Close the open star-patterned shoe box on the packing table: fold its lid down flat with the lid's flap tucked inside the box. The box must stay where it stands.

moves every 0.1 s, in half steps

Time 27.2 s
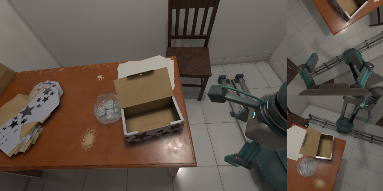C554 R542585280489599509548498588096e570539279

hold
R497502506500500502500
R490504517498502504500
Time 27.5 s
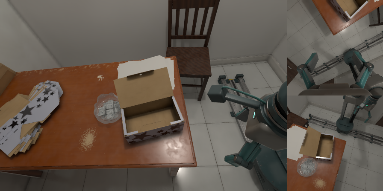C554 R541585280489599509548498588096e570539279

R476508541497504508500
R459512565493506513495
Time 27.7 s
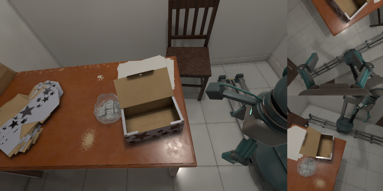C554 R540586282487599508549499587096e570539281

R445516588488506517500
R435518606482508520497
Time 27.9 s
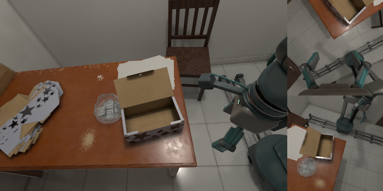C554 R537587287485599507550502587091e568541288

R430520614476508521500
R426522619474510517500
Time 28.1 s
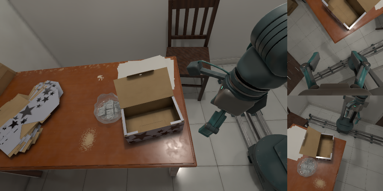C554 R531589298478598500551511585089e566542298

R426522621471510515500
R426522621471510513495
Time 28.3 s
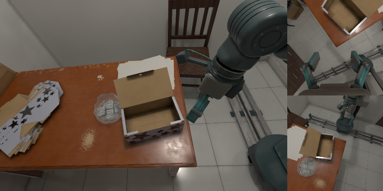C554 R525591307474596493553520582089e563545310

R426522621473510511500
R426524621473508509497
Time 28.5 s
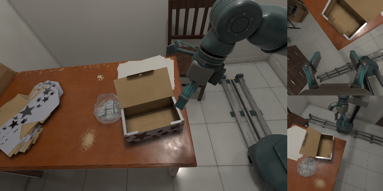C554 R519592317471595486555528579084e559547322

R426524621475508507500
R426524621475508507500
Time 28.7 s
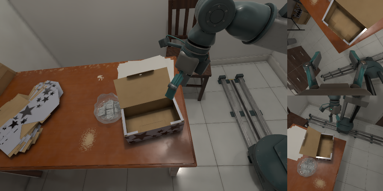C554 R513594326469593480556535575081e554549333

R426526621475506507500
R426526619475506507495
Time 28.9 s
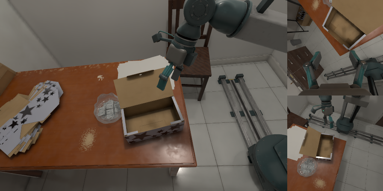C554 R507596336467591474556541572081e549552345

R426528619475506507500
R426528619475504507496
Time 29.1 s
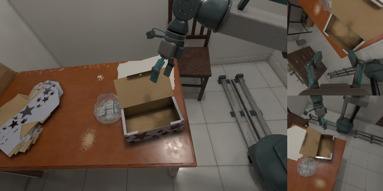C554 R501598345465588468557547568076e544555356

R426530619475504507500
R424532619475502507496
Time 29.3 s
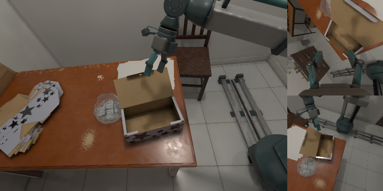C554 R495601355463585462556553563073e539558368

R424534617473502509500
R424536617473502511497
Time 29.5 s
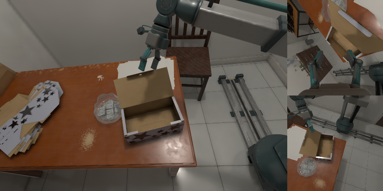C554 R489603364461581456556559559069e533562379

R426542615471500511500
R425546611467498514500
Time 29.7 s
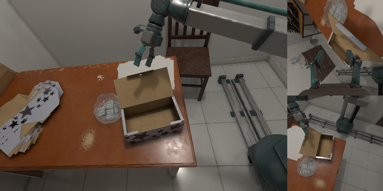C554 R483606373459576450554565554066e528567391

R428556598465496516500
R432564582462496520500
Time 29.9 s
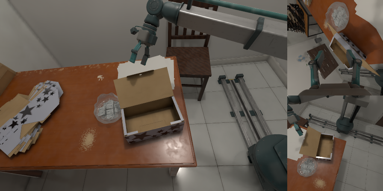C554 R478609380457571445552570550066e523574402

R449566554468496518500
R466564524477498513500
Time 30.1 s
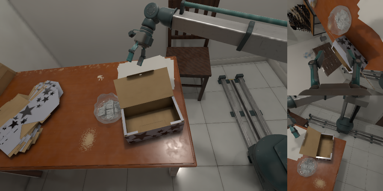C554 R472616387454561435546579541066e520583411

R484550502
R495534490494500503500
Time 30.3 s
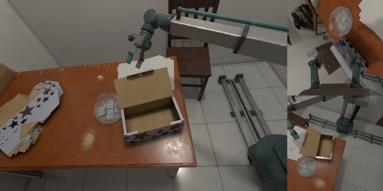C554 R470621388453557433544582538066e519590414

R499518490
hold
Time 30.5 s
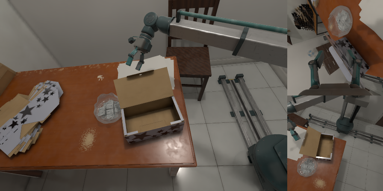C554 R470622387452556432544582537066e519592413

hold
hold
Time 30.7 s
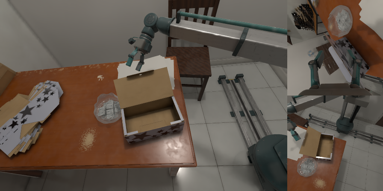C554 R470623387452556432544582537066e519592413

hold
R503500492
R508502481
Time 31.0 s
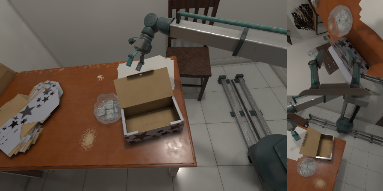C554 R470623386452556432544582537066e519592413

R514508464
R519514450
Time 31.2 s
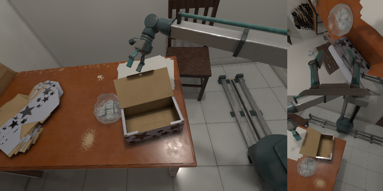C554 R471623384452556432544582537066e520592410

R520506442506502499500
R519492438512504501496
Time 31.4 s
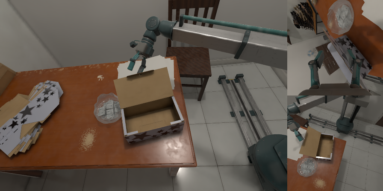C554 R472624380452556433544582537066e521593406

R519472436525506503500
R517458434535510504494
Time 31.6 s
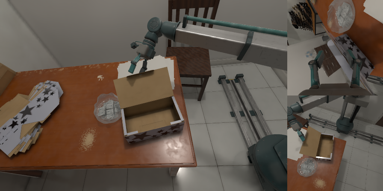C554 R474623374451559436544580541063e524590399

R519454432543510507500
R520454427547510509500
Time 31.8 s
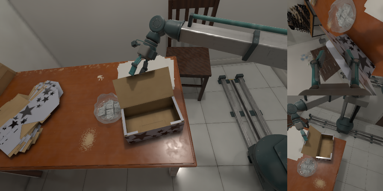C554 R475619369448565445544576548060e527584390

R522462425549506511500
R520468423550504513495
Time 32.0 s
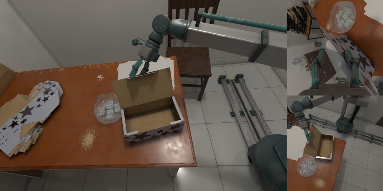C554 R477616363445571455543570557060e531578379

R520478423550502515500
R520484423550502515500
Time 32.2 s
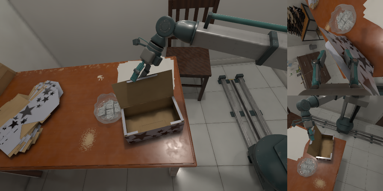C554 R478614357442574465541563566055e535575368

R522494425550500515500
R520498425550496515496
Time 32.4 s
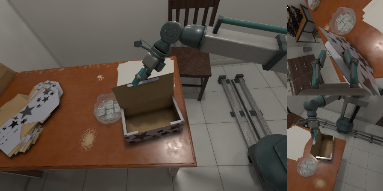C554 R480613351439576476539555574055e538574357

R521504429550494515500
R519510432550492515500
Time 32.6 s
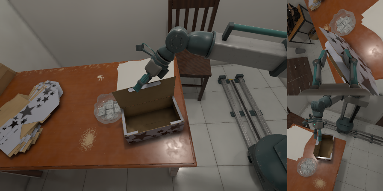C554 R482613345436576486536546582051e542574347

R519516434550492513500
R519520436550490513497
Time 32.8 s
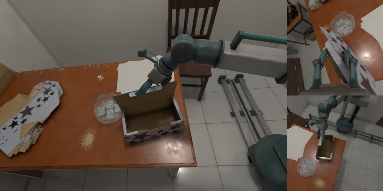C554 R483614340434575495532535588051e545576338

R517524438547490511500
R518528442547490511500
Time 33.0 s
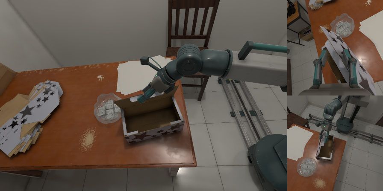C554 R485616335431573503529524593048e548578329

R516532444549488511500
R515536448549488509496
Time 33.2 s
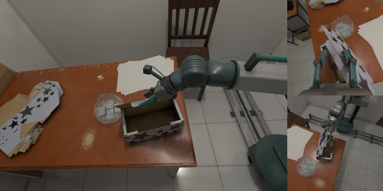C554 R486619330429570510525512596048e551582322

R515536452549486507500
R513540456549486507500
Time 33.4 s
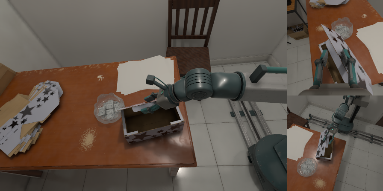C554 R487622326427566517522499598044e554586315

R514542458549486505500
R512544461549486505500
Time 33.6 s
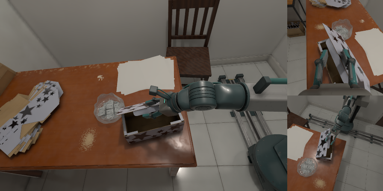C554 R488625323425562523518486597044e556591309

R512546464549486503500
R511546469551486503496
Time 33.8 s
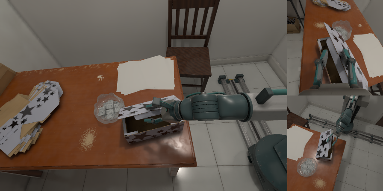C554 R489629320423558528514473595044e558596304

R511550471551486503500
R509554471546486501495
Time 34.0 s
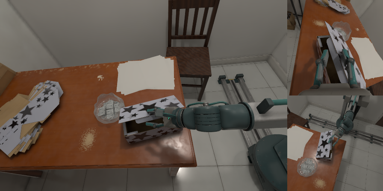C554 R490632318422553533511460591040e559602300

R509554475538490500500
R508552479526492499500
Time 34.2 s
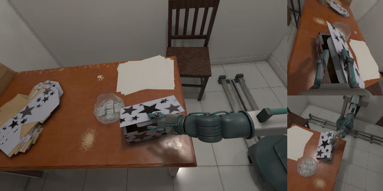C554 R491637316421549537508449586038e561608296

R504540485516496500500
R503528492
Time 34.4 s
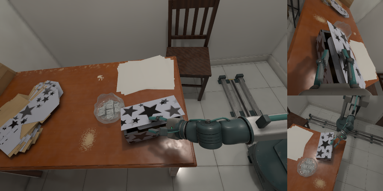C554 R491641314420547538507444583038e562612294

hold
hold
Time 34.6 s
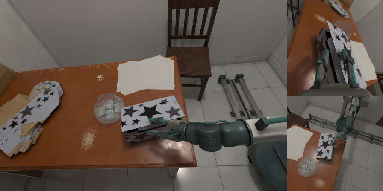C554 R491642314420546538507443582038e562614294

hold
hold
hold
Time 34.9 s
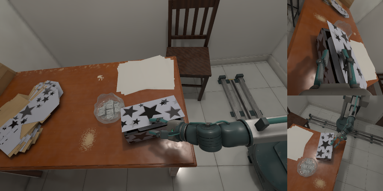C554 R491642314420546538507443582038e562614293

R502504502
R504508502
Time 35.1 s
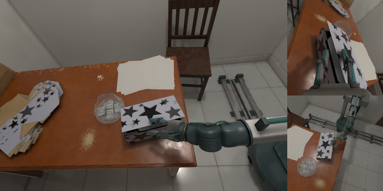C554 R492643314420546538507443582038e562614293

R506512503
R508512503
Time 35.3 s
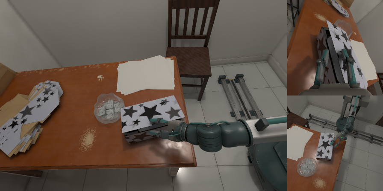C554 R492644314420546538507443582038e562615294

R507510505
R506508503
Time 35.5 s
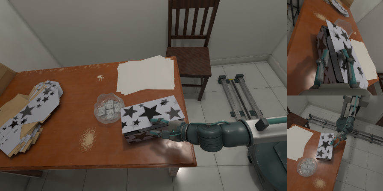C554 R493645314420546538507443582038e563615294

hold
hold
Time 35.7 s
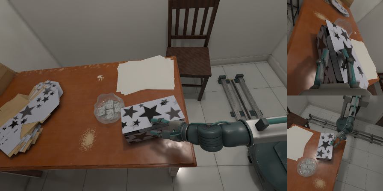C554 R493645315420546538507443582038e563616294

hold
R500500500500500500478
hold
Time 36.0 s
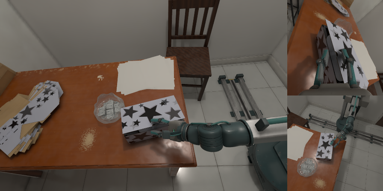C554 R493645315420546538507443582038e563616294

hold
hold
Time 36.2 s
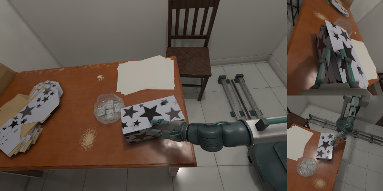C554 R493645315420546539507443582025e563616294

hold
hold
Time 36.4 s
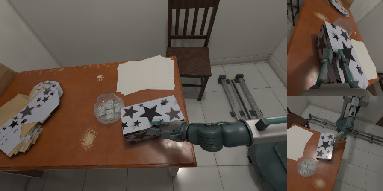C554 R493645315420546538507443582016e564616294

R500502500
R500504500
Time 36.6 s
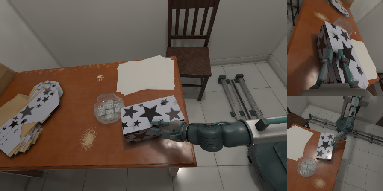C554 R493645315420546538507443582016e563616294

hold
R500504500
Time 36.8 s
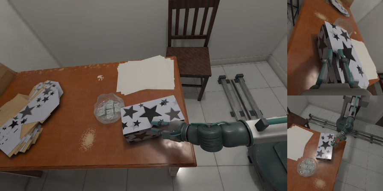C554 R493645314420546538507443582016e563616294

hold
hold
hold
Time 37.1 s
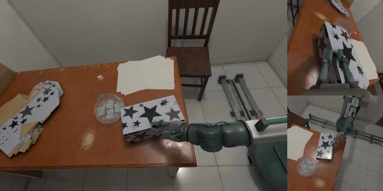C554 R493646314420546538507443582016e563617294

R500500500500500500526
hold
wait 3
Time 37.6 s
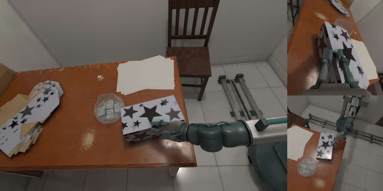C554 R493646314420546538507443582017e564617294

hold
hold
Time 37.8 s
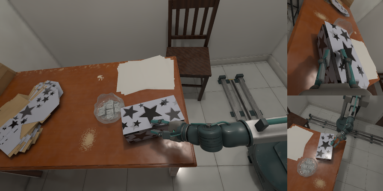C554 R493646314420546538507443582037e564617294

hold
R498502500
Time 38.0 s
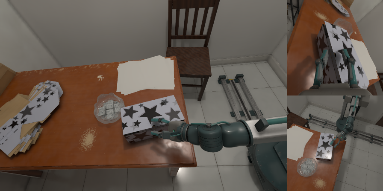C554 R493646314420546538507443582042e564616294

R498508500
R496516498
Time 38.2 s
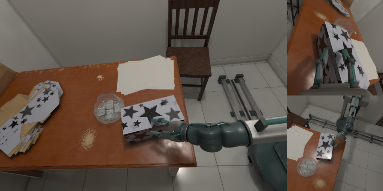C554 R493646314420546538507443582042e563617294

R494524497
R492528497
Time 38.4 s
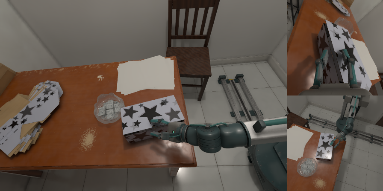C554 R492648314420546538507443582042e563618294

R494526497
R496520498
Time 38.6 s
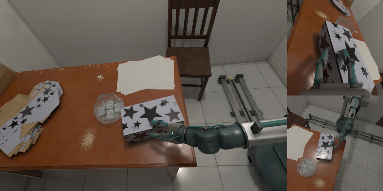C554 R492650314420546539507443582042e562620294

R498512498
hold
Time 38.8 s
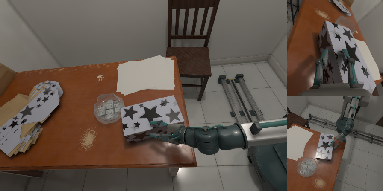C554 R492651314420546539507443582043e562621294

hold
R500494500
R500482500498500502521
